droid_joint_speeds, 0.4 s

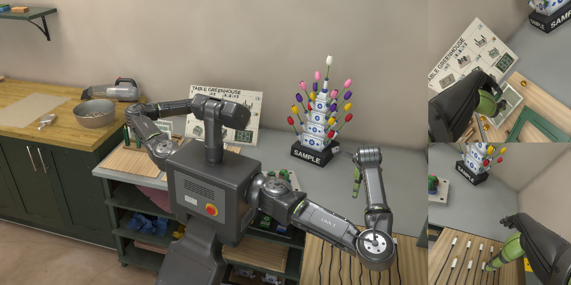R joints 92 105 -63 127 -88 79 -156, 333 -418 254, 0 0 -100, 100 0 0, 96, tips 15 -12 123, 21 106 124, 4 106 125, -13 107 122, -28 104 102. L joints 103 68 -99 110 69 -64 48, 512 304 164, 1 0 -100, -100 2 -1, 5, tips 16 -32 123, 17 -62 123, 6 -43 71, -10 -40 64, -21 -39 58. Torso joints 368. Base. Camera -782 -531 1065, 71 47 -53, 54 -84 -1

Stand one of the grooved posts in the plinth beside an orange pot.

[0.00, 0.00, 0.00, 0.00, 0.00, 0.00, 0.00, 0.00, 0.000, 0.000, 0.000, 0.000, 0.000, 0.000, 0.000, 0.000, 0.000, 0.000, 0.000, 0.000, 0.000, 0.000, 0.000, 0.01, 0.55, 0.13, -0.09, 0.26, 0.01, -0.63, 0.81, 0.000, 0.000, 0.000, 0.000, 0.000, 0.000, 0.000, 0.000, -0.001, 0.000, 0.000, 0.000, -0.001, -0.003, 0.000, 0.000, 0.000, 0.000, 0.000]
